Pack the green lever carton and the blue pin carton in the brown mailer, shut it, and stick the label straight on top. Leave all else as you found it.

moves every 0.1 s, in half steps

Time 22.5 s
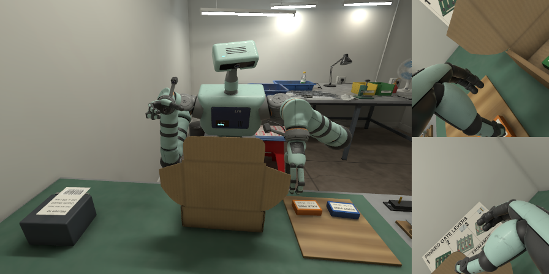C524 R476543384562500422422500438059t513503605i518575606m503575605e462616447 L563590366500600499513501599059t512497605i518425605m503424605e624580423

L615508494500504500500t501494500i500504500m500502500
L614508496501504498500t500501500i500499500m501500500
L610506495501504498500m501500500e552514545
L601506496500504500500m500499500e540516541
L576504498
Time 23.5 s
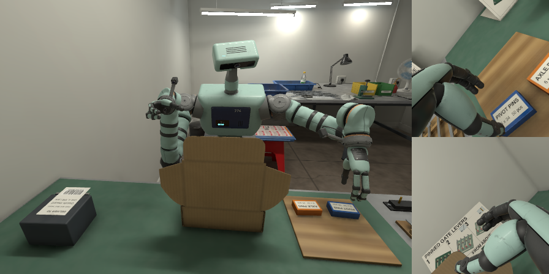C524 R476543384562500422422500438059t513503605i518575606m503575605e462616447 L600594364500600500518500598058t512496605i518425605m503425605e644583440

hold
hold
L496496502
hold
L496496502
hold
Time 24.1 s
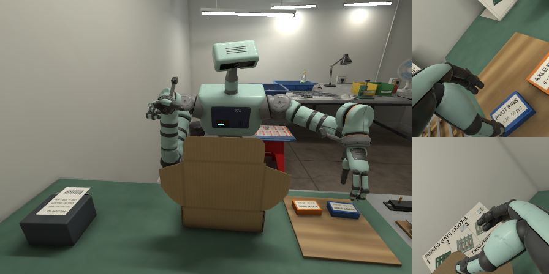C524 R476543384562500422422500438059t513503605i518575606m503575605e462616447 L600594364500600500518500598058t512496605i518425605m503425605e644583439

hold
hold
L499518502
L499544502
L499560502
L500566503
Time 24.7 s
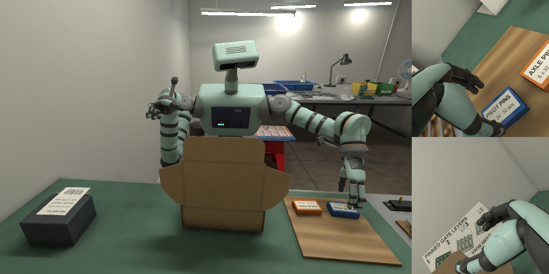C524 R476543384562500422422500438059t513503605i518575606m503575605e462616447 L600603364500600500518500598058t512496605i518425605m503425605e644588441

L500552503
L498532503
L498514503
hold
hold
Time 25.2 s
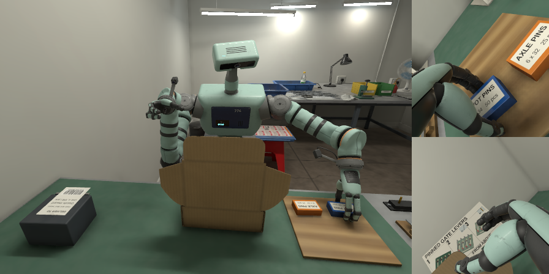C524 R476543384562500422422500438059t513503605i518575606m503575605e462616447 L600612364500600500518500598058t512496605i518425605m503425605e645593444

Lt500499500i500503500m500503500
Lt500496500i500505500m500505500
Li500505500m500505500
Lt500496500i500505500m500505500
Lt500497500i500505500m500505500
Lt500497500i500505500m500505500
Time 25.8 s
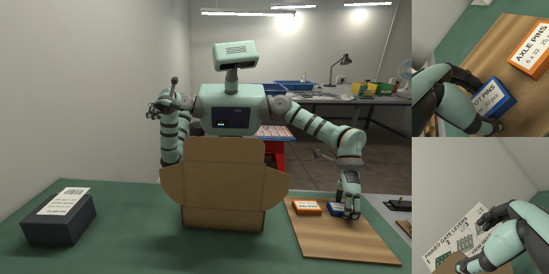C524 R476543384562500422422500438059t513503605i518575606m503575605e462616447 L600612364500600500518500598047t513491605i518432605m504432606e645593444

Lt500496500i500505500m500505500
Lt500496500i499500500m500501500
Lt500496500i500499500m500499500
Li500504499m500502499
Lt501489499i500510499m500506499
Lt501482497i499514498m500509498
Lt501480496i499513498
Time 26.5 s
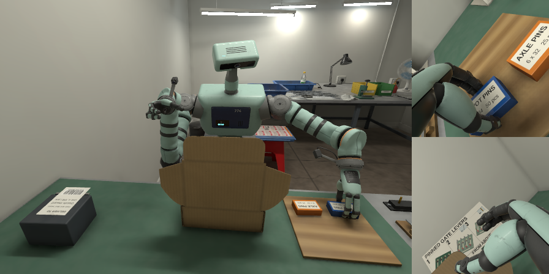C524 R476543384562500422422500438059t513503605i518575606m503575605e462616447 L600612364500600500518500598038t513487605i518436605m503436605e645593443

Lt502479495i500514497m500509498
Li500514497
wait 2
L499486502
L496472502
L486456502
L471444506e483482473
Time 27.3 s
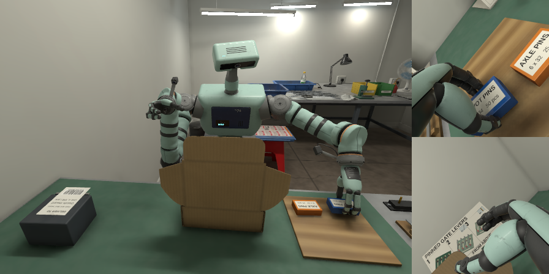C524 R476543384562500422422500438059t513503605i518575606m503575605e462616447 L599607364500600500518500598038t513487604i518436605m503436605e644590442

L444442506498498499500
L419448506500496500500
L404454507500494500500
L397458507500494500500
L394460507499496502500
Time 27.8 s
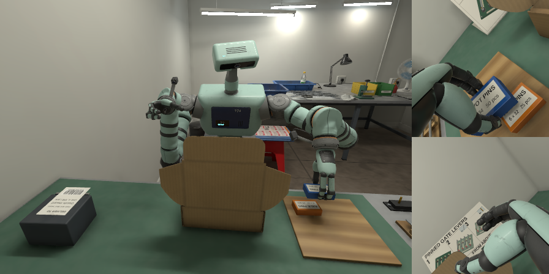C524 R476543384562500422422500438059t513503605i518575606m503575605e462616447 L577595365500600500514500599038t513487604i518436605m503436605e633583430

L393462509499496502500e423482450
L393472509
L393484509
L391492511
L391496511
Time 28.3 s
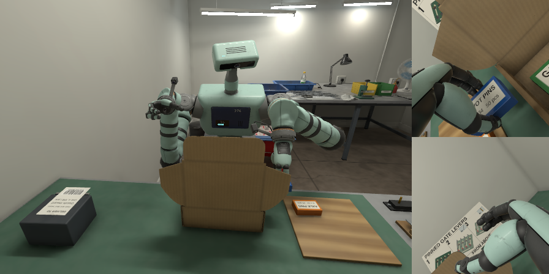C524 R476543384562500422422500438059t513503605i518575606m503575605e462616447 L548590367500600500512500599038t513487604i518436605m503436605e612578418

L390498512t500479496
L391500511e404498483
L397500510e405500491
L407500510499500502500
L431498510
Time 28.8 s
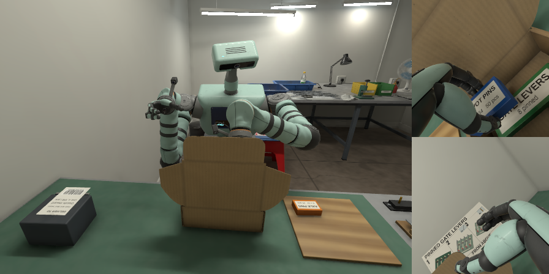C524 R476543384562500422422500438059t513503605i518575606m503575605e462616447 L519591369500600500512500599039t512488604i518437605m503436605e587575415

L458498507
L482496504
hold
hold
hold
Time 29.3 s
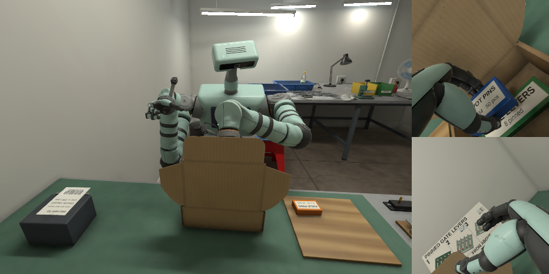C524 R476543384562500422422500438059t513503605i518575606m503575605e462616447 L513592369500600500512500599039t512488604i518437605m503436605e582575415

hold
hold
L503496502
L505496503
hold
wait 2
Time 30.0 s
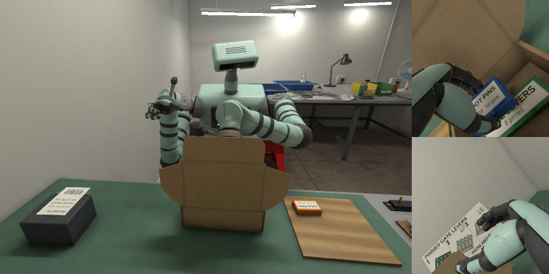C524 R476543384562500422422500438059t513503605i518575606m503575605e462616447 L513592369500600500512500599039t512488604i518437605m503436605e583575415

L502514501
L501538498
L501554498
L501560498
L500544500t502478495
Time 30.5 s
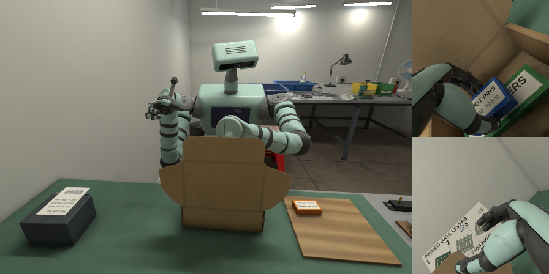C524 R476543384562500422422500438059t513503605i518575606m503575605e462616447 L513605368500600500512500599039t512488604i518437605m503436605e584582416

L500524503t502484497i499510498m500506498
L502508504t501494500i500503500m500502500
Lt500501500i500499500m500499500
L502494501t499501500i500499500
Lt499501500i500498500m500498500
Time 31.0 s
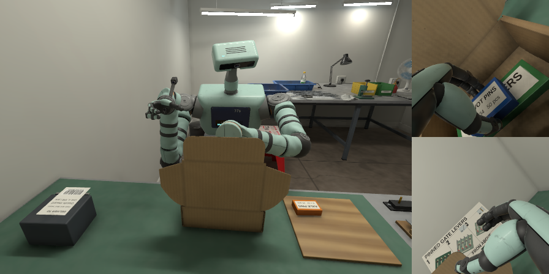C524 R476543384562500422422500438059t513503605i518575606m503575605e462616447 L513607368500600500512500599042t512490605i518435605m503435606e584584417

Lt500502500i500498500m500497500
Lt500504500i500494500m500494500
Lt500505500i500493500m500494500
Lt500503500i500495500
Lt501501500
hold
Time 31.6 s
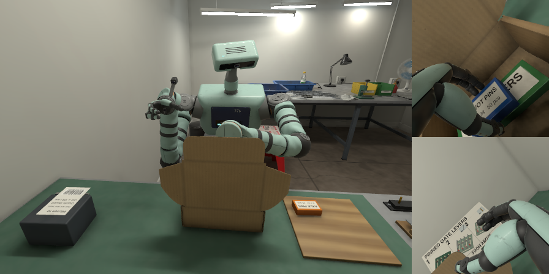C524 R476543384562500422422500438059t513503605i518575606m503575605e462616447 L513607368500600500512500599054t512495605i518428605m503428605e584584417

hold
L502478504t500499500
L505456506
R503496502 L519432511500498500500
R507496500 L534418514500496503500
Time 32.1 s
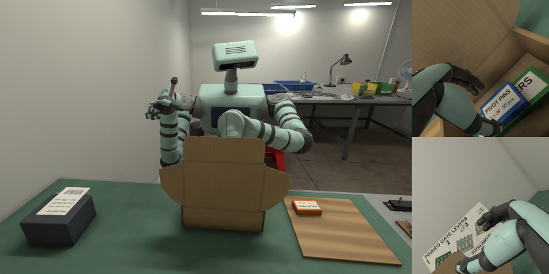C524 R476543384562500422422500438059t513503605i518575606m503575605e462616447 L516597370499600500511500599053t513494605i518428605m503428605e585580416

R527492490 L557426514498488513500
R550490479e517490487 L576446510497480525500
R567490469e503484485 L590460508496472534500
R574490465e506478482 L596468507495468538500
R576488466e521478481 L595472509495466541500
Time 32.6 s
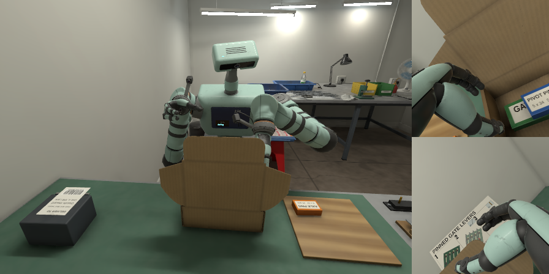C524 R491541376562500422422500438059t513503605i518575606m503575605e465612443 L537584371472596492487505599053t513494605i518428605m503428605e606579417

R576488466e517472480 L593474508495466541500
R573488464e506466477 L592476509494466540500
R568492457e512468479 L585478509493468537500t500503500i500497500m500497500
R555498441e514470481 L556484504493474530500
R541502426e508468481 L527488500494480523500m500497500
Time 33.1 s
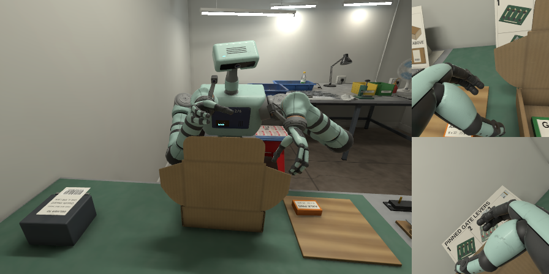C524 R510540362562500422422500438059t513503605i518575606m503575605e470604437 L556579372446581475460502591058t513496605i518425605m503425605e627585426

R526510430e502474487 L507494497491484516500i500499500
R515516449 L497496498491486513500
R507520483 L493494500489486512500
R502520514 L494496501488486513500
R502516528 L496496499488488513500
